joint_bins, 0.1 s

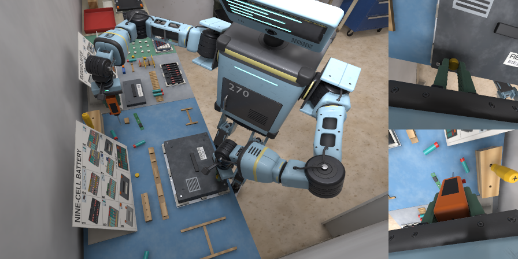R joints 116 80 -106 100 -89 90 -32, 400 -504 246, -2 -3 -100, 78 -62 0, 42. L joints 100 18 -114 109 80 -67 54, 355 44 93, 0 0 -100, -63 -78 0, 18. Torso joints 503. Base. Camera 776 146 988, -51 -30 -81, -56 83 5

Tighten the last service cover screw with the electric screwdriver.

128 128 128 128 128 128 128 69 127 130 127 130 125 130 128 0 128 128 128 128
